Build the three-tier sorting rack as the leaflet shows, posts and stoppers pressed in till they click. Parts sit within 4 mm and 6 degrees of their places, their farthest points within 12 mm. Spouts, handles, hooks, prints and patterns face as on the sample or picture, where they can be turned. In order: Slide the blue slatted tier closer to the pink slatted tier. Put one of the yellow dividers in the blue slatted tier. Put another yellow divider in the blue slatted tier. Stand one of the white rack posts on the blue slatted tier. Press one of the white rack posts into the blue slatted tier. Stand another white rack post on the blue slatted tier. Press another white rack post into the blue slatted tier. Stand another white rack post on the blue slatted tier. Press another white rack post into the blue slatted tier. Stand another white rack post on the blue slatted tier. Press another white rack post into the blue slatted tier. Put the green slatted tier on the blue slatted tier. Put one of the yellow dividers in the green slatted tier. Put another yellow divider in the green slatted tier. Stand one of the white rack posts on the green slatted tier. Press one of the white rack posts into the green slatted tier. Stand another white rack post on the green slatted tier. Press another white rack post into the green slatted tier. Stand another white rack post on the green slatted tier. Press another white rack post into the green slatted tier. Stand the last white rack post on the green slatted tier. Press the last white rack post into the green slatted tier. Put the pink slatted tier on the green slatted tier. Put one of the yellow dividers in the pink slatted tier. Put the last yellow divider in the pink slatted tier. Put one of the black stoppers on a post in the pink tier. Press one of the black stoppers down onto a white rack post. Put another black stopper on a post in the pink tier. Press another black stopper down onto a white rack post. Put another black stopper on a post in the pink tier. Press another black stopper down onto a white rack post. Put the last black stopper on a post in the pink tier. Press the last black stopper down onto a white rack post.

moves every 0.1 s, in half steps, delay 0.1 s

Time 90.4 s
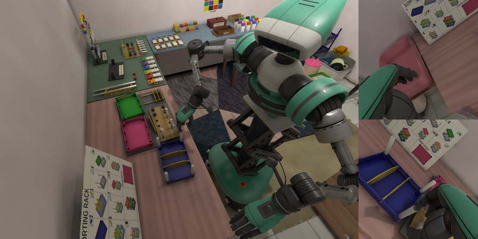C549 R499692404500600499414499450022t515522624i515573627m507544574r490540566l478540559e518634502 L549666288500600500594500534096t515512623i521394624m504394625r487393622l472396602e645658308

hold
hold
R500500500
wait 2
Rt500496501i500505501m499500505
Rt500486502i502513502m498505523
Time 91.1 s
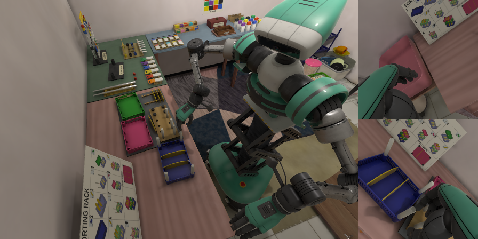C549 R499690403500600500414500450021t515522624i515572626m507544574r490540566l478540559e517633502 L549666288500600500594500534096t515512623i521394624m504394625r487393622l472396602e645658308

Rt500475501i505525501m498526543
Rt500472498i507527498m501551543
Rt500480497m503551526
Ri503508498m501535507
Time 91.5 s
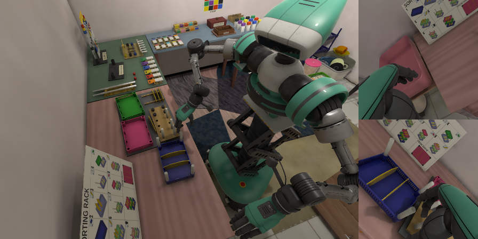C549 R499690403500600500414500450071t515497626i520597627m506569619r490540566l478540559e517633502 L549666288500600500594500534096t515512623i521394624m504394625r487393622l472396602e645658308

Rm500517500
Ri501502499
R499498502t500502501i501496501m500498499
R497488503t500508502i500490501m500490500
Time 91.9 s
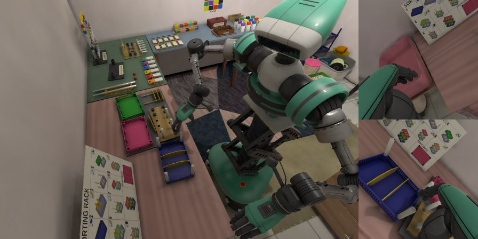C549 R499690403500600500414500450096t515488623i523605624m506605626r490540566l478540559e517633502 L549666288500600500594500534096t515512623i521394624m504394625r487393622l472396602e645658308

R493478508t500511502i500486501m500489500
R473480529499502502500t500513501i500489500m500488500
R451488551499502504500i500490500m500489500
R432498570496502505500i500489500m500488500e535486560
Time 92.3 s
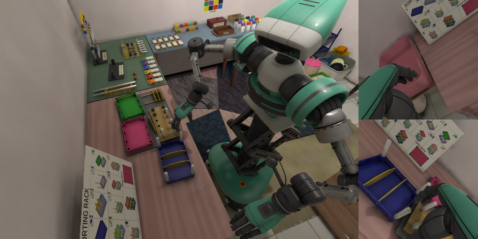C549 R496687406499600500413499450078t515499626i524591626m506593626r490540566l478540559e519632505 L549666287500600500594500534096t515512623i521394624m504394625r487393622l472396602e645658308

R425502578496502507500t500504499i500489500m500488500e540484564
R422502581496502507500t500508500i500489500m500488500e542486558
R423500579496502507500t500509500i500488500m500488500e540492549
R423502579496502507500t500509500i500487500m500487500e537488542
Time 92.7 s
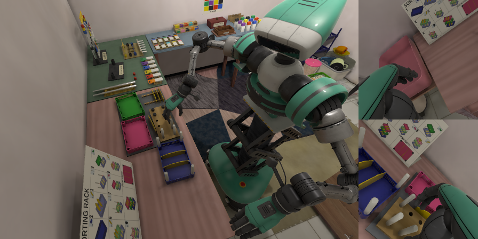C549 R479687423494600497413494451052t515509625i524575626m506576626r490540566l478540559e528628520 L549666288500600500594500534096t515512623i521394624m504394625r487393622l472396602e645658308

R424504582497502508500t500508500m500489500e534492537
R422502581497504508500t500510500i500493500m500494500e528494529
R422504581497504508500t500512499m500497499
R423506579496502507500t500513499
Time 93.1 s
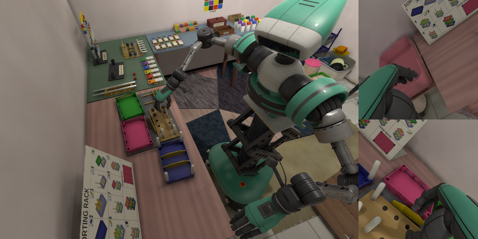C549 R463688439490599494412488453028t515520625i524563626m506564626r490540566l478540559e534627526 L549666288500600500594500534096t515512623i521394624m504394625r487393622l472396602e645658308

R425510580496502507500t501508498i499496498m500495498r500500499
R425518578497504508500t500501500i500500499m500499500r500500499
R426528576497504508500t500501500m500501501
R426536574497502508500t500509498i500497499m500498499r500500499l501500499
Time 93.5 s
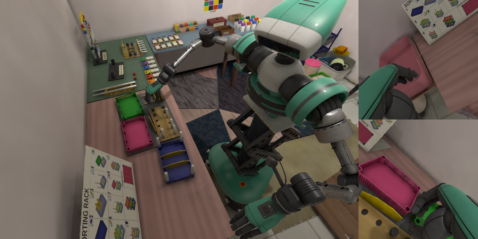C549 R449690454485599492412484455016t515529624i523560624m506560624r490540566l478540559e536627527 L549666288500600500594500534096t515512623i521394624m504394625r487393622l472396602e645658308

R428538575496502507500t500501500i500501500m500501500r500500501l501500500
R428540575497502508500t500502500i500500501m500499500r500500501
R428540575497502508500t501508498i499497500m500496499r500501498l500500498
R435540569497502508500t500500501i500501500m500500501r500501500l500499500e474518472
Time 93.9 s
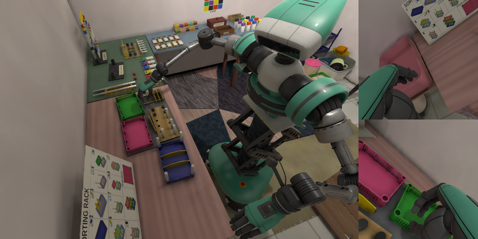C549 R434698469481598490413479457014t515532623i523561625m506561625r490540566l479539559e534630525 L549666288500600500594500534096t515512623i521394624m504394625r487393622l472396602e645658308

R442536561498504506500t499497501m500503501r500500501
R458526543t499494502i501503501
R474518527499500502500l500500501
R490508511
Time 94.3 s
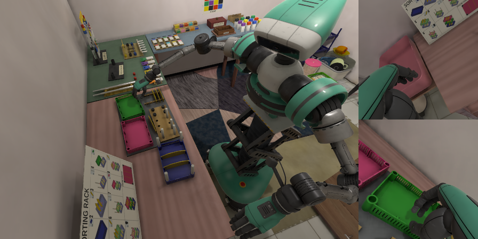C549 R421706482478597489413475459015t515532624i524562625m506562625r490540566l479539559e528636518 L549666288500600500594500534096t515512623i521394624m504394625r487393622l472396602e645658308

R497504503501500503500
R501500498
hold
R500500500
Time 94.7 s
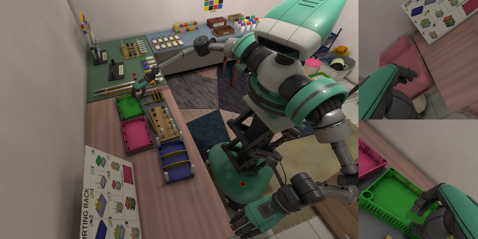C549 R420706483476597489413474458016t515531625i524562626m506563625r490540566l478539560e528637518 L549666288500600500594500534096t515512623i521394624m504394625r487393622l472396602e645658308

R500510500
R500522500
R500532500
R499536502
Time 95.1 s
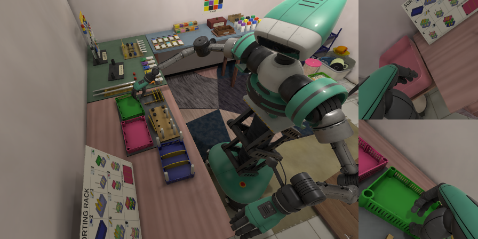C549 R420708482476597489413474458016t515531625i524562626m506563625r490540566l478539560e528638517 L549666288500600500594500534096t515512623i521394624m504394625r487393622l472396602e645658308

R498534499
R500532500
R500526500
R502522501
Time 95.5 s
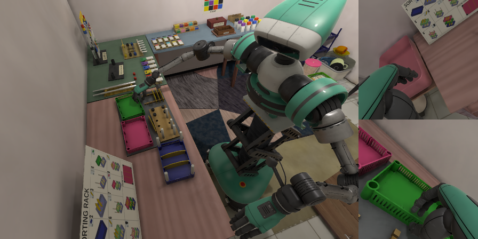C549 R420715483476597489413474458016t515531625i524562626m506563625r490540566l478539560e527643514 L549666288500600500594500534096t515512623i521394624m504394625r487393622l472396602e645658308

R499512502500502500500
hold
hold
hold
